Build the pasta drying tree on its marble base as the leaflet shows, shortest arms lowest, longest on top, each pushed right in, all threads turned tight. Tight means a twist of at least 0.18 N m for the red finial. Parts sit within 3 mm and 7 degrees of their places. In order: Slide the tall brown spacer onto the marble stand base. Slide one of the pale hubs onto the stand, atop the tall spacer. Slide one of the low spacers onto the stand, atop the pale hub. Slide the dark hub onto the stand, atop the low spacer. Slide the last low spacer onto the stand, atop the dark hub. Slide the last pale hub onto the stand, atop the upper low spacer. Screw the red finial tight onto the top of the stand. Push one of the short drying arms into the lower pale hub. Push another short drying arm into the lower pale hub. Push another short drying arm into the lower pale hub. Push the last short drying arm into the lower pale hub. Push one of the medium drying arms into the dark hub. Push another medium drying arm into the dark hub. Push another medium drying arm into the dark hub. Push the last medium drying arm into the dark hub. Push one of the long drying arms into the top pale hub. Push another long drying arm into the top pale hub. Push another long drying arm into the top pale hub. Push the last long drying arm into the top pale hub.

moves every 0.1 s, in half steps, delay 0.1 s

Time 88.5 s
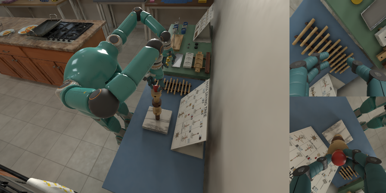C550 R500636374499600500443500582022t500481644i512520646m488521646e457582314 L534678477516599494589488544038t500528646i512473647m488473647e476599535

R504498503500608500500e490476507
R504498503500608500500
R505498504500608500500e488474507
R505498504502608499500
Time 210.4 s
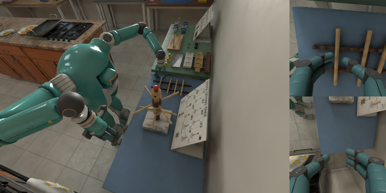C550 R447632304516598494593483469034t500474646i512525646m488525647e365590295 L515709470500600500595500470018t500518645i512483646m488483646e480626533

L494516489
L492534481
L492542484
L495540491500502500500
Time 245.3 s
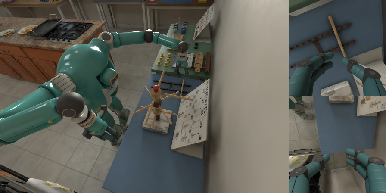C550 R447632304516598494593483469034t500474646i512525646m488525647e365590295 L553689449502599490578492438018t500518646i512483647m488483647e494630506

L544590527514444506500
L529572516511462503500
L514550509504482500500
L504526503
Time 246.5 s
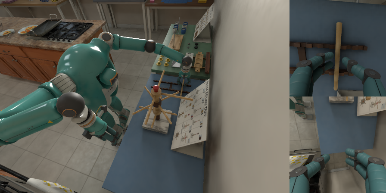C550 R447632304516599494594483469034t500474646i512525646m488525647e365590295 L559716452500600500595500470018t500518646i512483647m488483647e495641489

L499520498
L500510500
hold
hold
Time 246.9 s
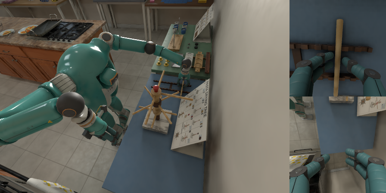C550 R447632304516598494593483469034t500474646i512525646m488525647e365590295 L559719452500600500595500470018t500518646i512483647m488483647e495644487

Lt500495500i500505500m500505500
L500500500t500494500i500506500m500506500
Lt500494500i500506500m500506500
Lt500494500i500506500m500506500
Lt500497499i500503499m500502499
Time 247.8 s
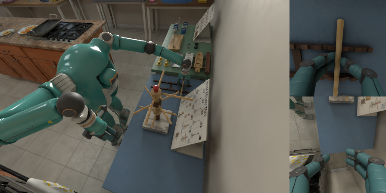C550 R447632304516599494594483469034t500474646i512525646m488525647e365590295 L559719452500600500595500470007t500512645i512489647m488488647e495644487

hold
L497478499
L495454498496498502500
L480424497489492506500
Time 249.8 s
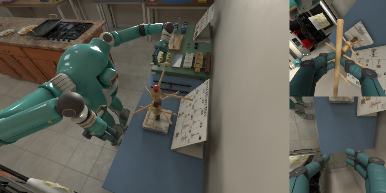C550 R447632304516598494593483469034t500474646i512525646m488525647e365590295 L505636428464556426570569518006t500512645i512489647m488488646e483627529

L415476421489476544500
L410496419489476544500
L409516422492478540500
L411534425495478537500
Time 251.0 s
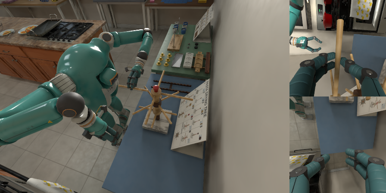C550 R447632304516599494594483469034t500474646i512525646m488525647e365590295 L464645388469526408508597524006t500512645i512489647m488488646e490632517

hold
hold
L506504494501496502500
L512504489501494502500
L514502488
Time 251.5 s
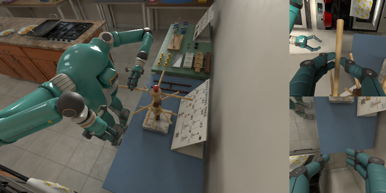C550 R447632304516598494593483469034t500474646i512525646m488525647e365590295 L465646387471526408507597525006t500512645i512489647m488488646e490631516

L512502493
hold
L502500499
hold
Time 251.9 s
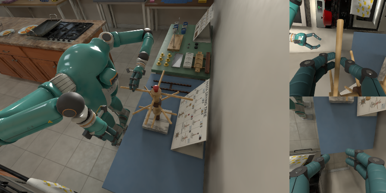C550 R447632304516598494594483469034t500474646i512525646m488525647e365590295 L467646386471526408507597525006t500512645i512489647m488488646e491631515

hold
hold
L504500500
L506500499
L505502497
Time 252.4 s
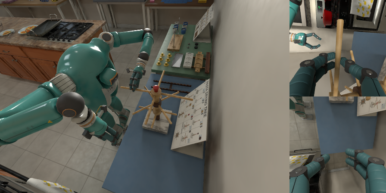C550 R447632304516598494593483469034t500474646i512525646m488525647e365590295 L468646385471526408507597525006t500512645i512489647m488488646e491631515

L505500497
L506500499
L506500499
L506502499
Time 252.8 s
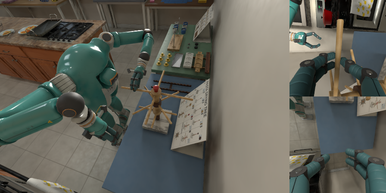C550 R447632304516598494593483469034t500474646i512525646m488525647e365590295 L469646385471526408507597525006t500512645i512489647m488488646e491632515

L508500498
L511500499
L511502499499502498500
L511502499
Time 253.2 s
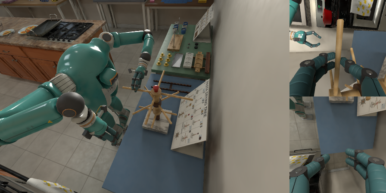C550 R447632304516598494593483469034t500474646i512525646m488525647e365590295 L471646385471526408507597525006t500512645i512489647m488488646e491634514

L511502499499502498500
L510500497
L510500497
hold
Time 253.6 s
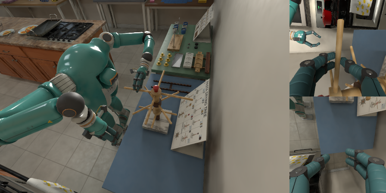C550 R447632304516598494593483469034t500474646i512525646m488525647e365590295 L472647384470526408509597524006t500512645i512489647m488488646e490637514

L500500500
hold
hold
hold
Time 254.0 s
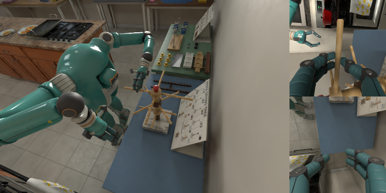C550 R447632304516598494593483469034t500474646i512525646m488525647e365590295 L472647384470526408508597524006t500512645i512489647m488488646e490636514

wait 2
L501500502t500494498i500506498m500505499
Lt500499500i500501500m500501500
L501500502t500501500i500499500m500499500
L502500504t500502500i500497500m500498500
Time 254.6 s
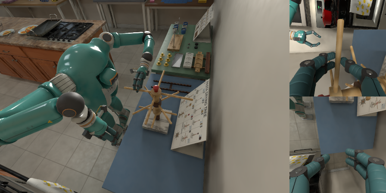C550 R447632304516598494593483469034t500474646i512525646m488525647e365590295 L473647385470526408509597524009t500514646i512488647m488487647e490636514

L504498512t500503499i500496499m500496499
L506494520t500503500i500496500
L508492528t500503500m500498500
L510484531i500498500
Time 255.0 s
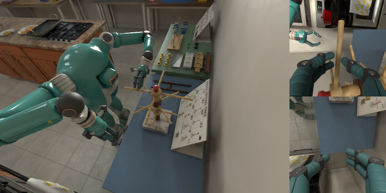C550 R447632304516598494593483469034t500474646i512525646m488525647e365590295 L474645389470526408508597524016t500517646i512484647m488484646e488637518

L508456528
L506426520m500499500
L503406510
L501398502
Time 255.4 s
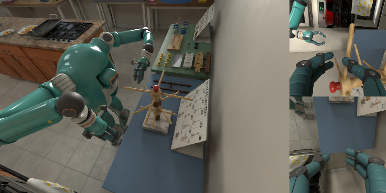C550 R447632304516598494593483469034t500474646i512525646m488525647e365590295 L475634393470526408508597524018t500518646i512483647m488483647e487632521

L500402500
L502412499
L502434499
L500458500
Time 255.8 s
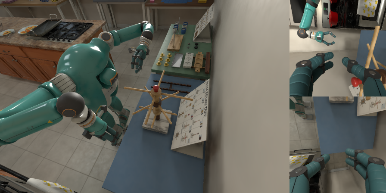C550 R447632304516598494593483469034t500474646i512525646m488525647e365590295 L475614393470526408508597524018t500518646i512483647m488483647e489619520

L500478500500500500500
hold
hold
hold
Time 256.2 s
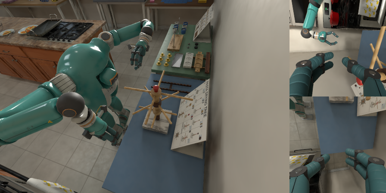C550 R447632304516599494594483469034t500474646i512525646m488525647e365590295 L476610393470526408508597525018t500518646i512483647m488483647e490616519

hold
hold
hold
hold
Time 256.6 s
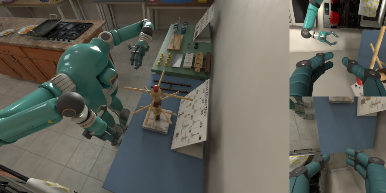C550 R447632304516598494594483469034t500474646i512525646m488525647e365590295 L476610393470526408508597524018t500518646i512483647m488483647e490616519

hold
hold
hold
hold
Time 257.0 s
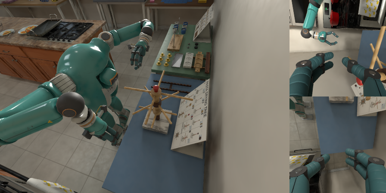C550 R447632304516598494593483469034t500474646i512525646m488525647e365590295 L476610393470526408508597524018t500518646i512483647m488483647e490616519

done
